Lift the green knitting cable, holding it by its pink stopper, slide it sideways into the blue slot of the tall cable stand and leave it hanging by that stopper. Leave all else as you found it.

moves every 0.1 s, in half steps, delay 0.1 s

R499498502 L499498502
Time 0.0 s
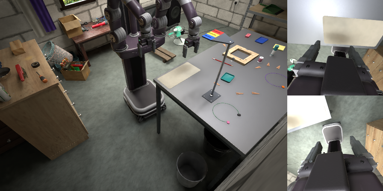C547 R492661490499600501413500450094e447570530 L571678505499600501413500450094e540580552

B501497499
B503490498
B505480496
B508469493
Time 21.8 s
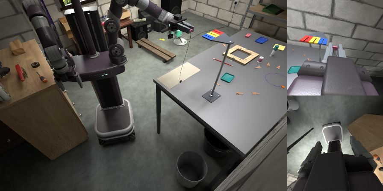C547 R383661413500600501402500482094e354569465 L555605454558500418418500442018e461571495

L541500518
L521498509499496497500
hold
L497496501
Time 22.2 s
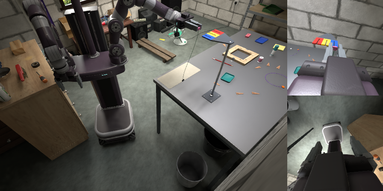C547 R383661413500600501402500482094e354569465 L565605459560500420420500440018e469573497

hold
hold
hold
hold
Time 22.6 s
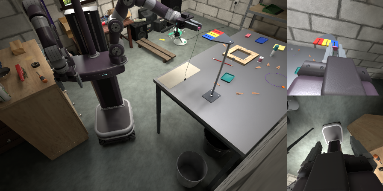C547 R383661413499600501402500482094e354569465 L565605459560500420420500440018e469573497

hold
hold
hold
L501498491
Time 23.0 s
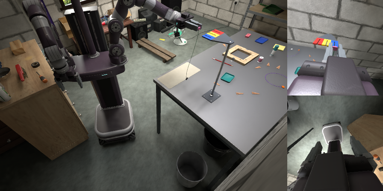C547 R383661413499600501402500482094e354569465 L565605459560500420420500440018e469573497

L508500481
L515500474501500503500
L518500469
L518498469500500500500
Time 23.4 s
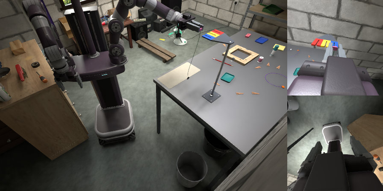C547 R383661413500600501402500482094e354569465 L567605456560500420420500440018e471574496

L516496472
L514498476
L513498477
L513500477
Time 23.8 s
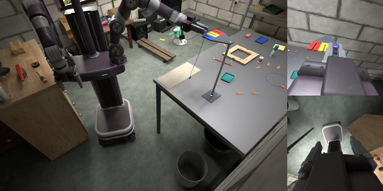C547 R383661413500600501402500482094e354569465 L571605449560501420420500440018e474575494

L513502480
L509506487
L502508494
L498504499
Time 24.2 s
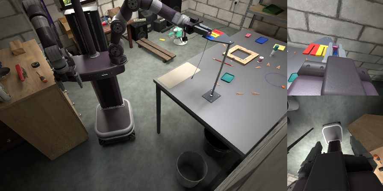C547 R383661413500600501402500482094e354569465 L575606445560501420420500440018e477577492

hold
hold
hold
hold
